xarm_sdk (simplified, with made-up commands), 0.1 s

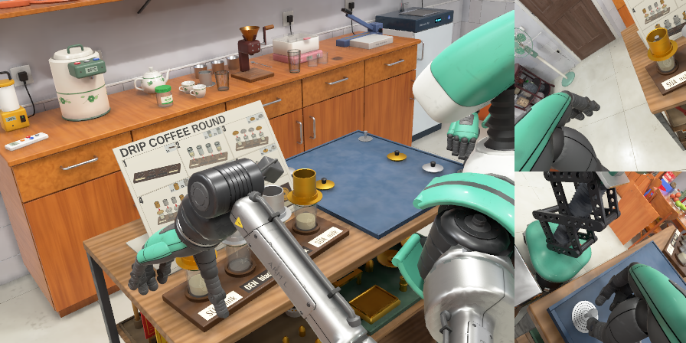R 269 -549 45, 0 0 -100, -20 98 0, 8, tips 15 31 124, 16 65 124, 7 44 73, -10 40 65, -21 39 59. L 349 447 243, 0 0 -100, -100 1 0, 96, tips 15 12 123, 21 -106 124, 4 -106 125, -13 -107 122, -28 -104 102. Base. Camera -84 818 685, 56 -70 -43, -80 -60 -7
right.set_servo_cartesian([268.9, -548.9, 44.8, -179.9, 0.1, -168.6])
right.set_gripper_position(74)
right.move_thumb(15.3, 30.7, 123.7)
right.move_index(15.6, 64.5, 124.4)
right.move_middle(6.7, 43.5, 73.4)
right.move_ring(-9.8, 40.3, 65.3)
right.move_little(-21.1, 39.3, 58.6)
left.set_servo_cartesian([349.3, 446.8, 243.3, -179.8, 0.0, -90.5])
left.set_gripper_position(850)
left.move_thumb(15.1, 12.0, 123.1)
left.move_index(21.1, -105.7, 124.2)
left.move_middle(4.0, -106.3, 125.3)
left.move_ring(-12.5, -106.8, 121.6)
left.move_little(-28.1, -104.4, 102.2)
base.move(0.0, 0.0, 0.0)

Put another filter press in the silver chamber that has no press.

right.set_servo_cartesian([269.0, -549.1, 41.4, -179.9, 0.1, -168.6])
right.set_gripper_position(59)
right.move_thumb(15.3, 32.4, 123.9)
right.move_index(15.6, 63.1, 124.7)
right.move_middle(6.7, 43.6, 71.7)
right.move_ring(-9.9, 40.3, 64.0)
right.move_little(-20.7, 39.3, 58.6)
left.set_servo_cartesian([349.5, 446.8, 243.3, -179.8, 0.0, -90.5])
